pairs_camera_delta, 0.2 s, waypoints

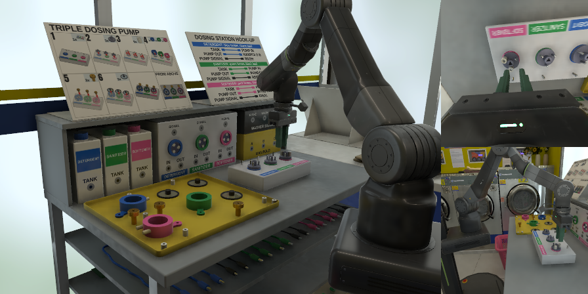R 221 -12 1362, -2 97 24, -71 16 -69, 21. Base. Camera 418, 1 -97 -24

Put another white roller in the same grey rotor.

position x=-20 y=-1 z=-33 grip=+4 | base forward=+0 left=+0 turn_left=+0.0
